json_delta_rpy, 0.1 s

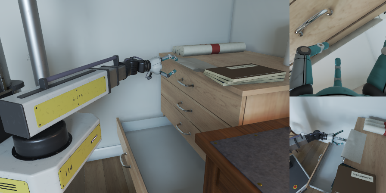R 363 694 845, 78 62 -8, -24 42 88, 106, tips 0 -35 146, 98 57 126, -31 18 147. Camera 462 -471 1100, -20 91 -35, 98 21 -2

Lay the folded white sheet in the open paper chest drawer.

{"arm": {"position": {"x": 2.2, "y": 1.3, "z": -0.1}, "grip": 0.74}}
